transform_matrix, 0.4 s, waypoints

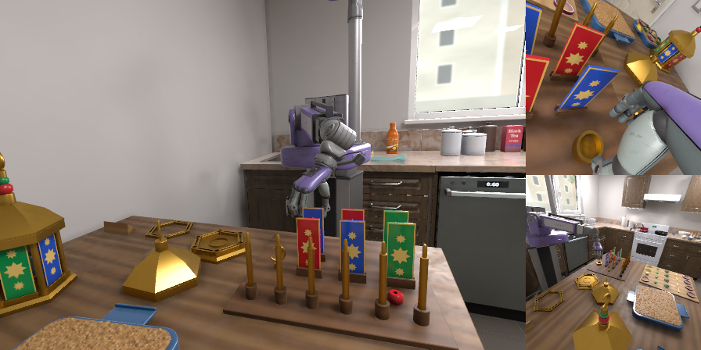R 559 288 947, 0 0 -100, 91 -42 0, 59, tips 15 11 122, 21 84 123, 4 85 123, -12 85 119, -27 84 106. Base. Camera 1190 643 1200, -76 -62 -19, -62 78 -6
matrix: 0.418 0.908 -0.002 0.559 0.908 -0.418 0.000 0.288 -0.001 -0.002 -1.000 0.947; gripper: 0.059; thumb: 0.015 0.011 0.122; index: 0.021 0.084 0.123; middle: 0.004 0.085 0.123; ring: -0.012 0.085 0.119; little: -0.027 0.084 0.106
base: 0.000 0.000 0.000

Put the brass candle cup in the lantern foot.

matrix: 0.417 0.909 -0.001 0.558 0.909 -0.417 0.002 0.287 0.001 -0.002 -1.000 0.881; thumb: 0.015 0.010 0.122; little: -0.028 0.087 0.106
